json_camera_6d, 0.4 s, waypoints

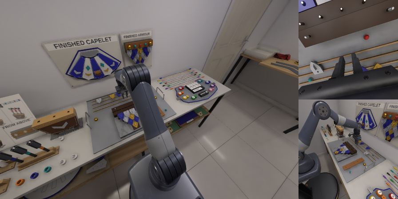R -206 -25 849, -4 65 76, -88 34 -33, 21. Base. Camera 675, 0 -70 -72
{"arm": {"position": [-0.206, -0.025, 0.849], "rotation": [0.470, 0.685, -0.557, -0.882, 0.337, -0.330], "gripper": 0.021}, "base": [0.000, 0.000, 0.000]}

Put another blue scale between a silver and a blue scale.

{"arm": {"position": [-0.289, -0.066, 0.926], "rotation": [0.470, 0.721, -0.510, -0.880, 0.336, -0.335], "gripper": 0.021}, "base": [0.000, 0.000, 0.000]}
